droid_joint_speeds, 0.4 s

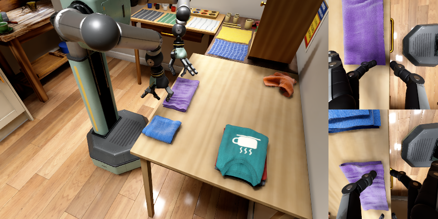R joints 109 34 -122 127 -59 -7 -1, 432 -129 842, 13 8 -99, -99 1 -13, 31, tips 0 -25 145, 23 103 129, 0 23 146, -23 103 129. L joints 78 51 -88 129 -66 -15 156, 431 105 844, 16 -35 -92, -98 7 -20, 30, tips 0 25 145, 23 -100 131, 0 -23 147, -23 -102 130. Torso joints 675. Base. Camera 732 -833 1508, -27 66 -70, 92 39 1

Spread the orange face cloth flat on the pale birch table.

[0.28, 0.02, 0.09, 0.01, -0.13, 0.44, 0.04, 0.76, 0.000, 0.000, 0.000, 0.000, 0.000, 0.000, 0.000, 0.000, 0.000, 0.000, 0.000, 0.000, 0.46, -0.13, -0.06, -0.01, -0.28, 0.41, -0.31, 0.76, 0.000, 0.000, 0.000, 0.000, 0.000, 0.000, 0.000, 0.000, 0.000, 0.000, 0.000, 0.000, -0.011, 0.000, 0.000, 0.000]
